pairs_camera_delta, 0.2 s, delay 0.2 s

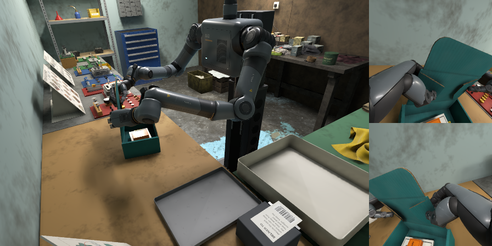R -315 -102 1028, 26 86 -45, -96 16 -24, 0, tips 17 41 121, 24 57 123, 6 58 122, -14 59 121. L -269 -24 895, -24 7 97, 96 -16 25, 13, tips 16 -34 122, 25 -63 124, 6 -64 124, -14 -64 122. Base. Camera 597, -5 -86 -50

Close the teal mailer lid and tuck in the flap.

R: position x=+17 y=+12 z=-14 rotation rx=-0.1 ry=-8.0 rz=-4.7 grip=-1 thumb thumb_x=+2 thumb_y=+20 thumb_z=-9 index index_x=-1 index_y=-11 index_z=-5 middle middle_x=+0 middle_y=-9 middle_z=-5 ring ring_x=+0 ring_y=-4 ring_z=-2 | L: position x=+44 y=+9 z=-16 rotation rx=-0.2 ry=-7.6 rz=-4.7 grip=+1 thumb thumb_x=+0 thumb_y=+0 thumb_z=+0 index index_x=+0 index_y=+0 index_z=-1 middle middle_x=+0 middle_y=-2 middle_z=+0 ring ring_x=+0 ring_y=+1 ring_z=+0 | base forward=+0 left=+0 turn_left=+0.0
